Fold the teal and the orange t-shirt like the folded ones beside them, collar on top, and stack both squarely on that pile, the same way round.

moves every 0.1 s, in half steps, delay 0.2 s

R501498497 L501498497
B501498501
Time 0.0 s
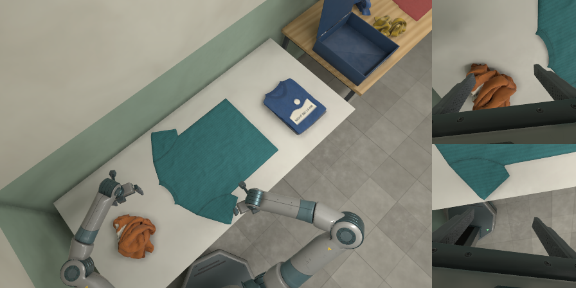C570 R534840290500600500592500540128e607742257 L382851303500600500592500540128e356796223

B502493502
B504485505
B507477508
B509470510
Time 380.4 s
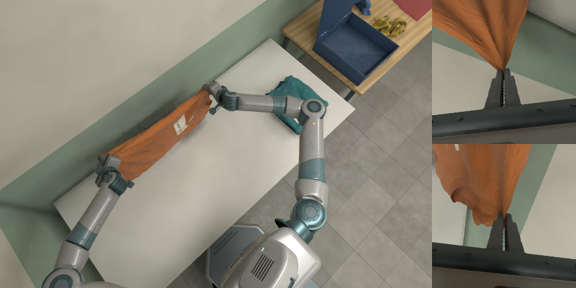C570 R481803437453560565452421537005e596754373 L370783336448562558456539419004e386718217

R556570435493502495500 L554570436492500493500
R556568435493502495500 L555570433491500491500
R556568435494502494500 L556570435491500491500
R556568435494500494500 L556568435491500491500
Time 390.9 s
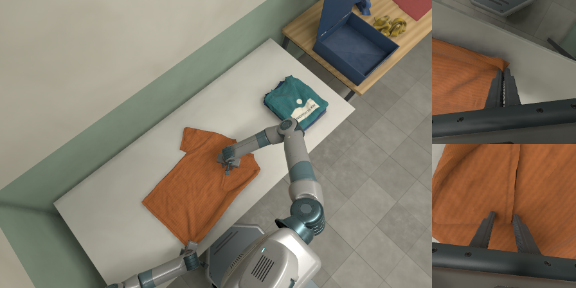C570 R512902358500600500404500528040e581786367 L454896242484597518468512406004e395799196

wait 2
R500500500
R500506500
R501508497
R501508497
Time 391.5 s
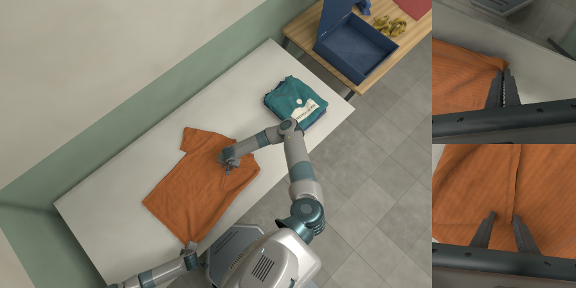C570 R512903358500600500404500528040e581786367 L454896242484597518468512406004e395799196

R502506499
R502504499
R502502499
R502502499
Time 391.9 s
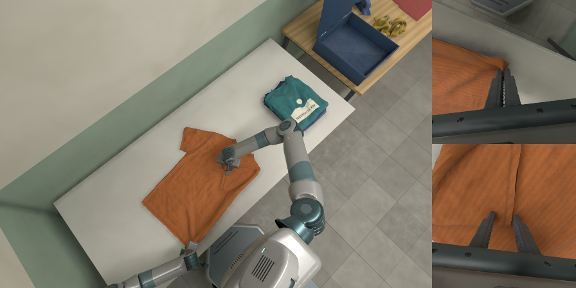C570 R512904358500600500404500528040e580787367 L454896242484597518468512406004e395799196

R502502499
R501502497
R501502497
hold
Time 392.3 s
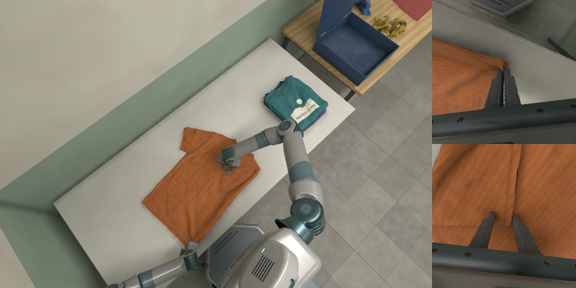C570 R512905358500600500404500528040e580787367 L454896242484597518468512406004e395799196

hold
R504500498500500500492
R505500497
R507502496501500502495
R507502496
R510500497500500500494
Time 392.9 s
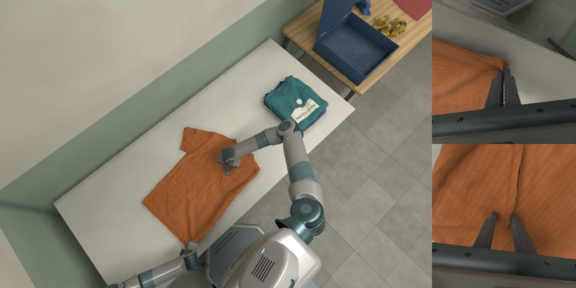C570 R512905357500600500404500528032e580787367 L454897242484597518468512406004e395799196

R510500497
R510502497500500500496
R510502497
R510500497500500500494
